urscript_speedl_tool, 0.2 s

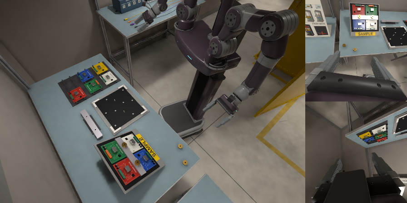R -100 700 1159, -78 61 -16, 23 4 -97, 94. L 312 734 407, -65 68 -34, -43 4 90, 94. Base. Camera 1835, 1 83 56, 100 -1 0

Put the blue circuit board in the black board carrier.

speedl(in_tool([-0.001, 0.001, 0.001, 0.00, 0.00, 0.00]), a=5) # right
rq_move(0) # right
speedl(in_tool([0.001, -0.001, 0.001, 0.00, 0.00, 0.00]), a=5) # left
rq_move(0) # left
set_base([0.091, -0.057, 0.27])
